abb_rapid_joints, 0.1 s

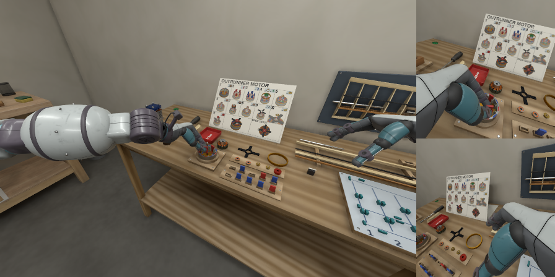R joints -25 123 57 104 130 -30 25, 773 -146 177, -18 65 -74, 97 26 -1, 119, tips 21 -14 152, 30 130 154, 6 130 155. L joints 102 84 -71 132 48 -48 106, 679 299 80, 31 -58 -75, -88 -48 2, 0, tips 21 -48 153, 25 -68 155, 9 -56 78. Torso joints 292. Base. Head 29 32. Camera 253 43 438, 74 40 -54, 48 -88 0
T_ROB_R: MoveAbsJ [-24.7,123.0,57.5,104.1,129.6,-29.8,24.9], vmax, fine, tool0;
T_ROB_R: g_MoveTo 119.0;
T_ROB_R: Set_thumb [21.3,-13.6,151.9];
T_ROB_R: Set_index [29.9,129.6,153.6];
T_ROB_R: Set_middle [5.8,130.3,154.5];
T_ROB_L: MoveAbsJ [102.1,84.4,-71.1,131.8,48.2,-47.6,106.0], vmax, fine, tool0;
T_ROB_L: g_MoveTo 0.0;
T_ROB_L: Set_thumb [21.1,-48.1,152.8];
T_ROB_L: Set_index [24.9,-67.7,154.7];
T_ROB_L: Set_middle [8.9,-56.1,78.3];
Set_torso [292.2];
Set_base [0.0,0.0,0.0];
Set_head [28.5,32.5];

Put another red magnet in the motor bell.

T_ROB_R: Set_thumb [21.2,-13.5,151.9];
T_ROB_R: Set_index [30.0,129.5,153.6];
T_ROB_R: Set_middle [5.7,130.2,154.5];
T_ROB_L: MoveAbsJ [101.8,84.5,-71.0,132.3,46.8,-48.0,108.1], vmax, fine, tool0;
T_ROB_L: g_MoveTo 0.3;
T_ROB_L: Set_thumb [22.4,-59.7,149.2];
T_ROB_L: Set_index [26.5,-57.4,151.1];
T_ROB_L: Set_middle [8.9,-56.1,78.2];
Set_base [0.0,0.1,0.0];
Set_head [28.4,32.5];
